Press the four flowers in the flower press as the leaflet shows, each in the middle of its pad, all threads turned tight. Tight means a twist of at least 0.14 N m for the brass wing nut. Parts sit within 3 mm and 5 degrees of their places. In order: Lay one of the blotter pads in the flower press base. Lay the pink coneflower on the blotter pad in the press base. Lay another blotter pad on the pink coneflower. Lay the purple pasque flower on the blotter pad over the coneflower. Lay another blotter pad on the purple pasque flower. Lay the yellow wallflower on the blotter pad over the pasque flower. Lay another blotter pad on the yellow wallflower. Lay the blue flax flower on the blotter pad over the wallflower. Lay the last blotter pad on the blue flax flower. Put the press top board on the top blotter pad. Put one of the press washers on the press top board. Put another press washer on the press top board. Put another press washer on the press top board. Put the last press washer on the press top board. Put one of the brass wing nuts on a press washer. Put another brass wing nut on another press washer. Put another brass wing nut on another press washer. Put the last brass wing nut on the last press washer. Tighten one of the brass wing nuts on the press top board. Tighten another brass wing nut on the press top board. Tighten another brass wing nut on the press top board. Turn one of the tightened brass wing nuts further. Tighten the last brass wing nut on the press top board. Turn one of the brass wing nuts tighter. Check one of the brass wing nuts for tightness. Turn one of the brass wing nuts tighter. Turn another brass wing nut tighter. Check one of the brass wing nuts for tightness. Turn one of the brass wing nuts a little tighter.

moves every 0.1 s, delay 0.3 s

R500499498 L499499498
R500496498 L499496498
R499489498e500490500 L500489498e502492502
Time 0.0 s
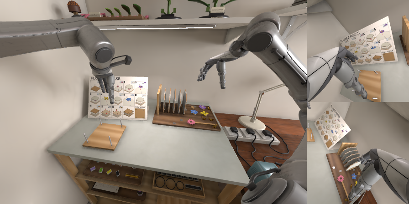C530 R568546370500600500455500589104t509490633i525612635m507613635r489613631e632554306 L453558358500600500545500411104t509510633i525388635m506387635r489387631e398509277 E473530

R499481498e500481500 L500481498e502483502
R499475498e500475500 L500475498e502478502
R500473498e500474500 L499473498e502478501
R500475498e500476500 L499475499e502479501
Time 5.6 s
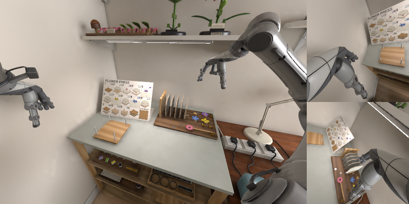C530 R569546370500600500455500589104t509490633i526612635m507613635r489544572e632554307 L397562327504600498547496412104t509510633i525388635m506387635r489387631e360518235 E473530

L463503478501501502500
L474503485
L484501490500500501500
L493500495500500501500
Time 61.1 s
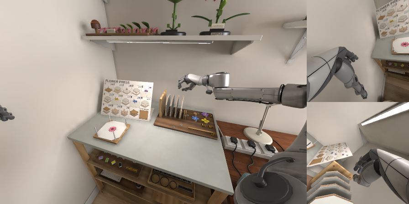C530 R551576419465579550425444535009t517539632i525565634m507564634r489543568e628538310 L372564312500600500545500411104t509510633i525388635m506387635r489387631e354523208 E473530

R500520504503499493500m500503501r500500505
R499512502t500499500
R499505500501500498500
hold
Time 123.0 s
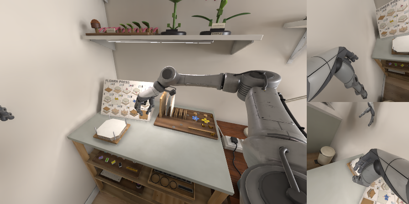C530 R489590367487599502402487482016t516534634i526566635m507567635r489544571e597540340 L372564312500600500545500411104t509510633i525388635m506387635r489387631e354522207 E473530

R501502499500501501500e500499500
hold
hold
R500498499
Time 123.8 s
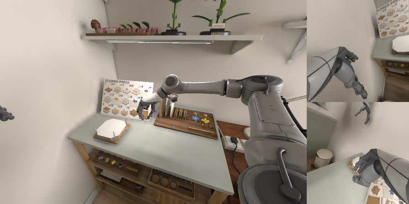C530 R490596367482598498402482488016t516534634i526566635m507567635r489544571e601544338 L372564312500600500545500411104t509510633i525388635m506387635r489387631e354522208 E473530

R448485495503502522500e482519512
R443483497503506524500e479523513
R443482500503510524500e476529513
R447485504502514523500e474535513
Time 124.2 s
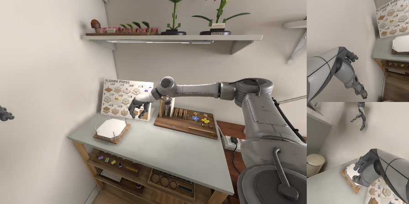C530 R475592366465594501407465488016t516534634i526566635m507567635r489544571e597547341 L372564312500600500545500411104t509510633i525388635m506387635r489387631e354522208 E473530

R454490508500518520500
R463499511499520514500e474540508
R473507512498521509500e477539505
R481516510496521503500e478537503
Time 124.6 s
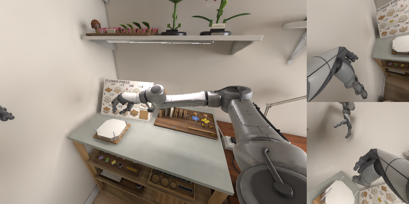C530 R451586367438578510422438500016t516534634i526566635m507567635r489544571e588557346 L373565312500600500545500411104t509510633i525388635m506387635r489387631e354523208 E473530

R488520507496518500500e480533501
R493522504496515497500e482527500
R497519502497511496500e485519500
R499512500499507497500e490512500
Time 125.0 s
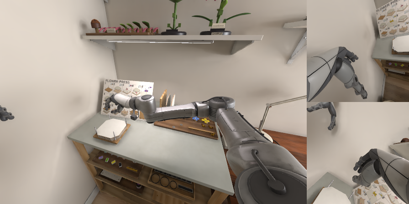C530 R440589373436573525432431524016t516534634i526566635m507567635r489544571e578571348 L373564312500600500545500411104t509510633i525388635m506387635r489387631e354522208 E473530

R501506499500503498500e495506500
Re498502500
hold
hold
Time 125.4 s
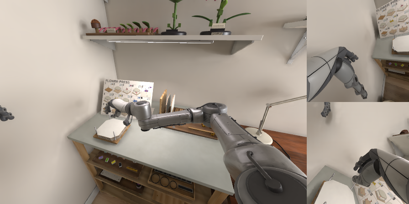C530 R439596374443576530433435536016t516534634i526566635m507567635r489544571e573579348 L373564312500600500545500411104t509510633i525388635m506387635r489387631e354522208 E473530

hold
hold
hold
R500499499
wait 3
Rt500498501i500504501m500499499
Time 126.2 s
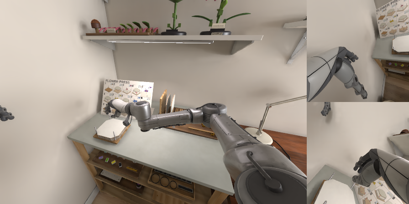C530 R439596374444577531432436536016t516534634i526566635m507567635r489544571e573579348 L373564312500600500545500411104t509510633i525388635m506387635r489387631e354522208 E473530

Rt498487503i499517504m499489490
Rt495471502i497532503m499480471
Rt494463499i494537499m500482455
Rt495468496i494529495m501493463
Ri493515495m501499479
Rm500499492
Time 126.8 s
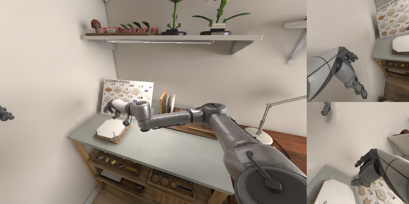C530 R439596374444577531432436536039t512515637i524591639m505550615r489544571e573579348 L373564312500600500545500411104t509510633i525388635m506387635r489387631e354522208 E473530

Rm500500494
Rt500502500i499502499
R505497500499501500500t501507501i500499500
R511494501498502500500t502510501i500496500
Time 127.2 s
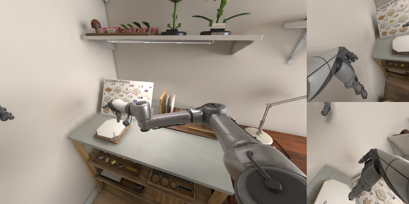C530 R439596374444577531432436536070t509490633i517608636m506545584r489544571e573579348 L373564312500600500545500411104t509510633i525388635m506387635r489387631e354522208 E473530

R522489503496503499500t502511500i500494499
R533486504494504497500t502511500
R544484507493506496500t502510497i500498498
R551485508491507496500i500496499
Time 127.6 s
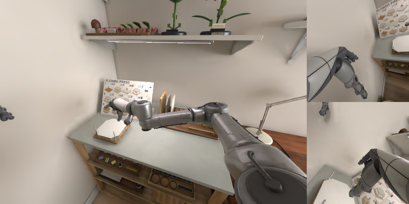C530 R442595374444577530433437539059t510498634i516601637m507547581r489544571e574578348 L373564312500600500545500411104t509510633i525388635m506387635r489387631e354522208 E473530

R554487509491507496500t501505496i500493497e541459485
R555490509491507495500t501503496i500495498
R555492509491507495500i500495495
R556495509491506495500t500502500i500498500m500500499
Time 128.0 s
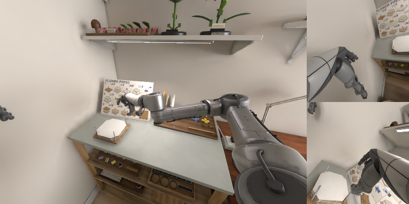C530 R461589378451583525434445551045t512510631i516596635m507547581r489544571e588566345 L373564312500600500545500411104t509510633i525388635m506387635r489387631e354522208 E473530

R556497510492506496500t500501500i500500499
R556499510492506496500i500499499
R556502510492506496500t500505499i500495499r500500499
R555503510492506496500t501509499i501490499m500500497r500500497
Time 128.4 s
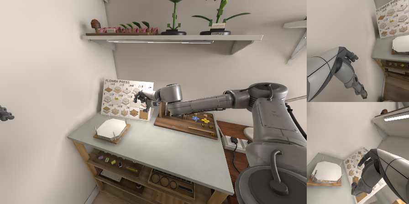C530 R484587382458589519436457564039t513513629i516590632m507547580r489544571e606550335 L372564312500600500545500411104t509510633i525388635m506387635r489387631e354522208 E473530

R555505510493506496500t500498500i500500499m500500501r500499500
R555505509494505496500t499499500i500500499m500500501r500500501
R556508509494505496500t499502500i500497500m500500498r500500499
R555509510494504496500t500497500i500502499m500500501r500500501
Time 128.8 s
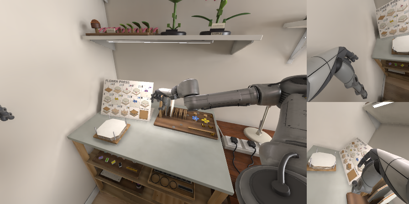C530 R507588386464593512440468574030t514519628i517584631m507547578r489544569e618539322 L372564312500600500545500411104t509510633i525388635m506387635r489387631e354522208 E473530

R554511511494504496500m500500501r500500501
R553513510494504497500
R553514510495504497500
R553516510495504496500
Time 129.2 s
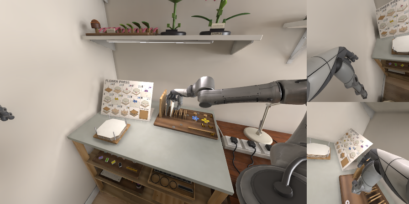C530 R531592390469595506444477580033t514516628i517585630m507547579r489543570e625532311 L372564312500600500545500411104t509510633i525388635m506387635r489387631e354522208 E473530

R552518510495504496500
R551519510495503497500
R550521510496503497500
R550523510496503497500
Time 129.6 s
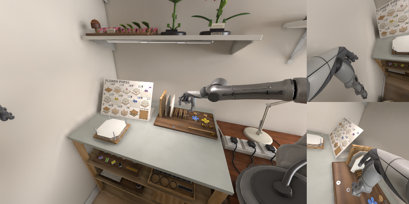C530 R554599395473596500448486584038t513513628i517588629m507547580r489543571e629529304 L372564312500600500545500411104t509510633i525388635m506387635r489387631e354522208 E473530

R548525510497503497500
R546526510497503497500
R541526509497502497500
R537526508497502497500e493508515
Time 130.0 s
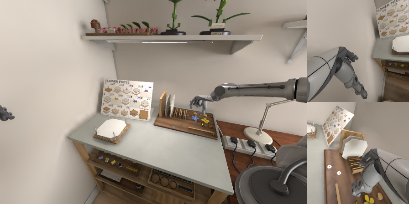C530 R575609399476597495452492587038t513513628i517588629m507547580r489543571e629530304 L372564312500600500545500411104t509510633i525388635m506387635r489387631e354522208 E473530

R529522507498502497500
R521516506499501498500
R515512502499501498500
R509507501
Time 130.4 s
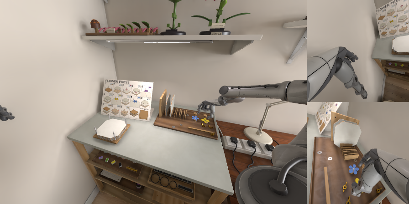C530 R592620403479597491454498589038t513513628i517588629m507547580r489543571e627533308 L372564312500600500545500411104t509510633i525388635m506387635r489387631e354522208 E473530

R505502500
hold
R500499499500500500500
hold
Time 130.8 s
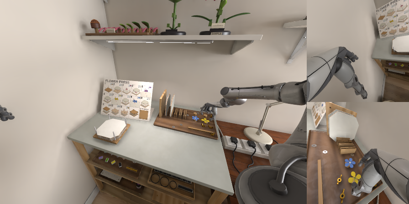C530 R598625405480598490455500589038t513513628i517588629m507547580r489543571e626535311 L372564312500600500545500411104t509510633i525388635m506387635r489387631e354522208 E473530

hold
hold
hold
R499498498
hold
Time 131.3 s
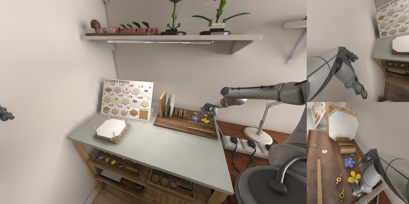C530 R598625405480598490455500589038t513513628i517588629m507547580r489543571e626535312 L372564312500600500545500411104t509510633i525388635m506387635r489387631e354522208 E473530

R499498498
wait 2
R500502499
R500506499
R500511499
R500514500
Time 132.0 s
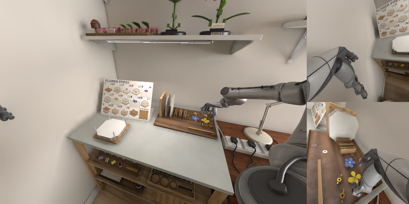C530 R598625405480598490455500589038t513513628i517588629m507547580r489543571e626535311 L372564312500600500545500411104t509510633i525388635m506387635r489387631e354522208 E473530

R500514499
R500513498
R500509499
R500505499
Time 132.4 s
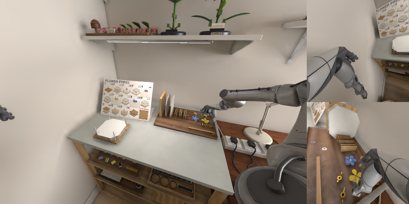C530 R598631405480598490455500589038t513513628i517588629m507547580r489543571e625537313 L372564312500600500545500411104t509510633i525388635m506387635r489387631e354522208 E473530

R500501499
hold
R499499499
hold
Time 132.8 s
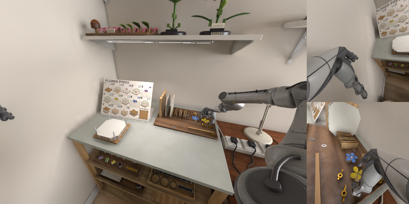C530 R598635405480598490455500589038t513513628i517588629m507547580r489543571e624539315 L372564312500600500545500411104t509510633i525388635m506387635r489387631e354522208 E473530

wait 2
Rt501504496i500497496
Rt501505495i499495495
R500498499500500499500t501504495i500496495
Ri500495498
R500498498t499500503i500498501m500500499r500500499
R500498498t500504504i501495501m500500497r500500497
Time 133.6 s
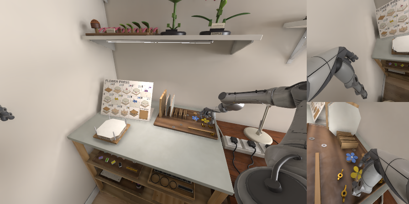C530 R598635405480598490455500589033t514516625i516585626m507547580r489543571e624539315 L372564312500600500545500411104t509510633i525388635m506387635r489387631e354522208 E473530

Rt500505503m500500496
Rt500506499i501496498r500500497
R500498499t500506498m500500497r500500497
R500497499t500505498m500500497r500500497
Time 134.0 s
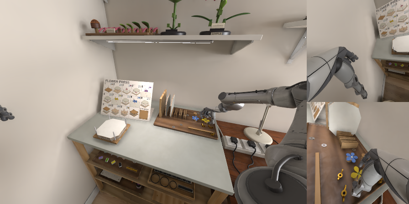C530 R598635405481598490455500589033t514516626i516583625m507547579r489543570e624539315 L372564312500600500545500411104t509510633i525388635m506387635r489387631e354522208 E473530

R500494499t500505499m500500497r500500497
R499492499t500504499i500495499m500500497r500501497
R499488498t500504499m500500497
R500485498
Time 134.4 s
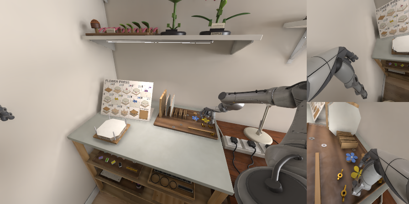C530 R598634405481598490455500589031t514517626i517583624m507547575r489544566e625539315 L372564312500600500545500411104t509510633i525388635m506387635r489387631e354522208 E473530

R500483499t500505499m500501498r500501498
R499483499
R499486499
R500490499
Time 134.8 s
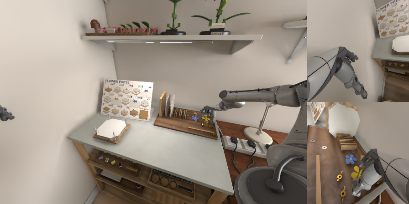C530 R598630405481598490455500589032t514517625i516583624m507547571r489544563e625537313 L372564312500600500545500411104t509510633i525388635m506387635r489387631e354522208 E473530

hold
hold
hold
R494498496500499500500
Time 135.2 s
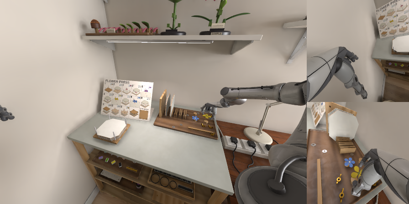C530 R598625405481598490455500589032t514517625i516583624m507548570r489545562e626535311 L372564312500600500545500411104t509510633i525388635m506387635r489387631e354522208 E473530

R486497492501497500500
R475496487502495500500
R466495484502492499500
R456494482502489499500
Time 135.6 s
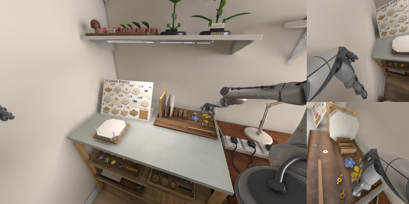C530 R596625404481598490454500589032t514517625i516583624m507548570r489545562e626535311 L372564312500600500545500411104t509510633i525388635m506387635r489387631e354522208 E473530

R449494481502488499500
R446493482502488499500
R445491484502487499500
R445491487502486499500t500505499m500500499e491502514
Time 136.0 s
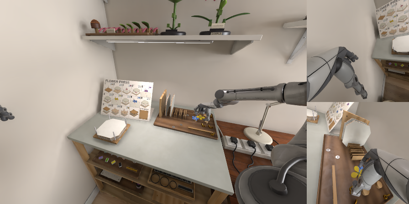C530 R581623398484598491443499582032t514517625i516583624m507548570r489545562e627533309 L372564312500600500545500411104t509510633i525388635m506387635r489387631e354522208 E473530

R445492488502486499500t500505499e488500517
R444491490502487499500t500505499
R444491490502486498500t500505499
R445492491502486498500t500505499
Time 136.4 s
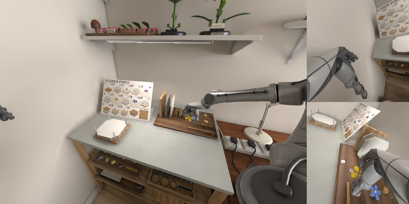C530 R558620392488599491429498570032t514517625i516583624m507548570r489545562e625533312 L372564312500600500545500411104t509510633i525388635m506387635r489387631e354522208 E473530

R444492492502486499500t500505500
R444491493502486499500t500505500
R445491494502485499500t500505500
R445492494502485499500t500505499e466504530
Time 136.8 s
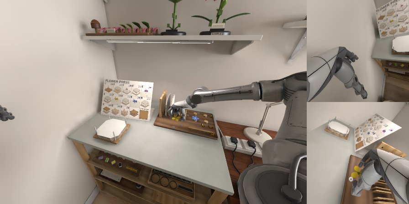C530 R535617389493599492416498554032t514517624i516583624m507548569r489545562e619535320 L372564312500600500545500411104t509510633i525388635m506387635r489387631e354522208 E473530

R444492495501485499500t500505499
R444492495501485499500t500505499
R445492496501485499500t500505499
R445493496501485500500t500505500
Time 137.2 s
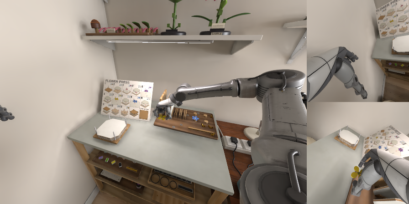C530 R512614387496600493406499535032t514517624i516583624m507548569r489545562e607537332 L372564312500600500545500411104t509510633i525388635m506387635r489387631e354522208 E473530

R445493496500484500500t500505500e450509525
R445494497500484499500t500505500e445508523
R445495497501485499500t500505499e445509519
R444496496501485500500t500505499e443512516
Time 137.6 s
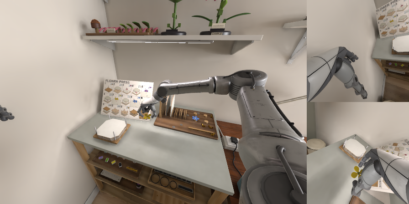C530 R488611385499600493401500513032t514517624i516583624m507548569r489545562e590540343 L372564312500600500545500411104t509510633i525388635m506387635r489387631e354522208 E473530

R445497497500484501500t500505499e439514513
R445498497500484501500t500505499
R447500496500484500500t500505499
R450502496500485500500t499505500
